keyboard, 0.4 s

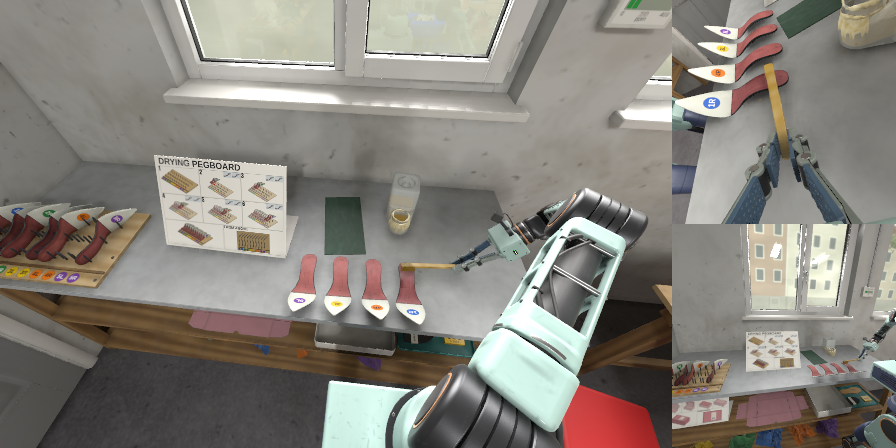R 377 721 461, -73 68 -10, 6 21 97, 13. Base. Head 6 49. Camera 763, 0 75 66, 100 0 0

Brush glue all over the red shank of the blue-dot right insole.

> d11 f6 w25 k1 x4
